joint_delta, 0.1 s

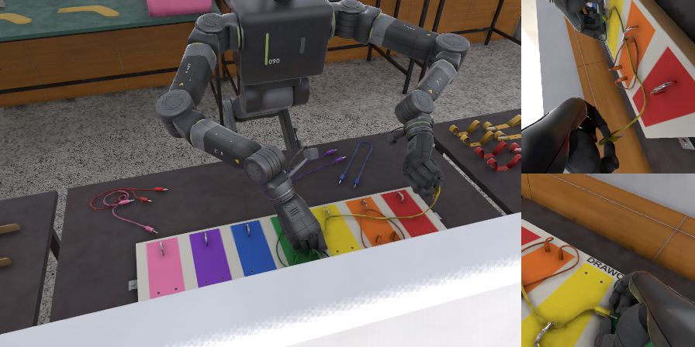R joints 81 29 -73 67 71 -50 34, 689 -115 19, -5 34 -94, 99 14 0, 12, tips 18 29 106, 17 67 107, 7 44 74, -10 42 64, -22 39 59. L joints 90 42 -89 93 25 -40 -4, 703 174 109, 79 37 -50, -42 91 0, 1, tips 17 -35 107, 19 -56 108, 7 -45 63, -10 -43 56, -22 -42 51. Torso joints 191. Base. Camera 1251 -389 748, -74 19 -65, 26 96 -1

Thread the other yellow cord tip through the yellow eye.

R511502504507503485504499t500499500i500497500m500500500r500499501l500500500 L500500500500500500500499t501493496i501507496m500501500r500500500l501501500 B500500500
